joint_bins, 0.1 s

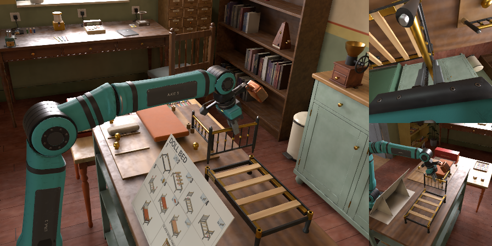R joints 2 6 85 -3 67 7, 803 -40 230, 37 -6 -93, 15 99 0, 12. Base. Camera 13 -867 889, 49 72 -49, 83 -55 3

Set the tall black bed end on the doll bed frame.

128 128 129 128 126 128 0 128 128 128
